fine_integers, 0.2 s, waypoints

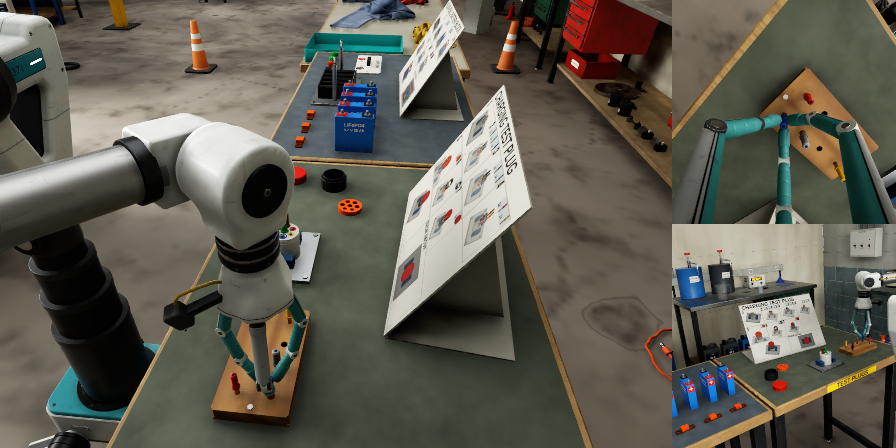R 511 -325 59, 0 0 -100, -24 97 0, 8, tips 0 -10 200, 8 5 200, -9 5 200. Base. Camera 626 -654 545, -7 80 -59, 100 9 0
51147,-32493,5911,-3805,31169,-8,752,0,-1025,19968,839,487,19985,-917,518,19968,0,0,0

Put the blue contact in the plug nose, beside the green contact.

51154,-32506,5847,-3805,31169,-4,0,0,-55,19559,-588,-328,19360,512,-305,19338,-5,-10,0
